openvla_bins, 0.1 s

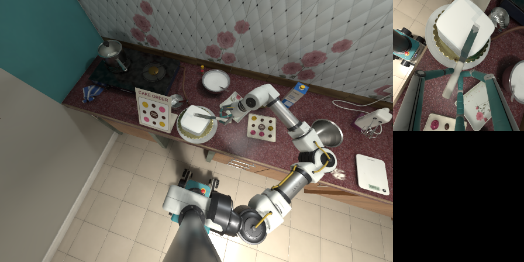R 155 -79 884, -35 20 92, 33 -89 32, 11, tips 0 -19 199, 4 8 198, -2 8 198. Base. Camera 960, -1 -36 -93

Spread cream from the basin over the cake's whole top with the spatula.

124 121 131 128 128 128 107 128 128 128 128 128 128 128 128 128 128 128 128
